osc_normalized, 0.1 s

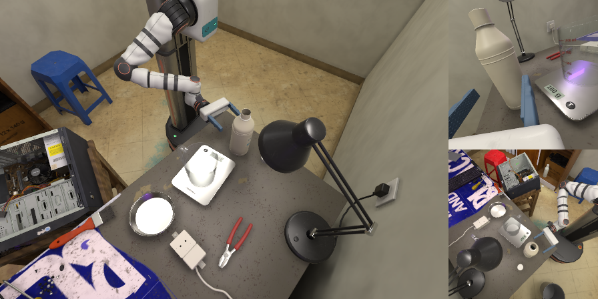R 406 -336 857, 94 -34 0, -34 -94 0, 96. Camera 669 -783 1515, -25 47 -84, 84 54 5

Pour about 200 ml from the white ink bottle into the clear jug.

[0.087, -0.033, -0.012, 0.000, 0.000, 0.000, -1.00]
